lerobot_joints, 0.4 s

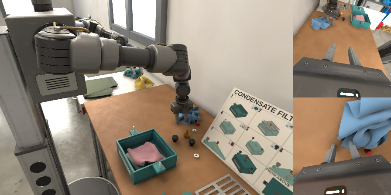R joints 81 3 -123 59 -55 6 -110, 604 -118 836, 6 -1 -100, 99 -15 6, 39. L joints 75 59 -99 96 -30 38 46, 497 240 1008, -1 -87 -50, -100 1 0, 40. Torso joints 833. Base. Camera 81 -813 1454, 36 80 -48, 91 -41 0
{"right_j1.pos": 81.2, "right_j2.pos": 3.2, "right_j3.pos": -123.5, "right_j4.pos": 58.6, "right_j5.pos": -54.9, "right_j6.pos": 5.8, "right_j7.pos": -110.3, "right_grip.pos": 36, "left_j1.pos": 75.3, "left_j2.pos": 59.4, "left_j3.pos": -98.8, "left_j4.pos": 96.5, "left_j5.pos": -30.4, "left_j6.pos": 38.0, "left_j7.pos": 46.0, "left_grip.pos": 36, "t1.pos": 832.7, "forward.pos": 0.0, "left.pos": 0.0, "turn_left.pos": 0.0}

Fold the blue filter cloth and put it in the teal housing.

{"right_j1.pos": 80.9, "right_j2.pos": 3.2, "right_j3.pos": -123.6, "right_j4.pos": 58.4, "right_j5.pos": -54.7, "right_j6.pos": 5.7, "right_j7.pos": -110.4, "right_grip.pos": 36, "left_j1.pos": 75.3, "left_j2.pos": 59.4, "left_j3.pos": -98.8, "left_j4.pos": 96.5, "left_j5.pos": -30.4, "left_j6.pos": 38.0, "left_j7.pos": 46.0, "left_grip.pos": 36, "t1.pos": 832.7, "forward.pos": 0.0, "left.pos": 0.0, "turn_left.pos": 0.0}
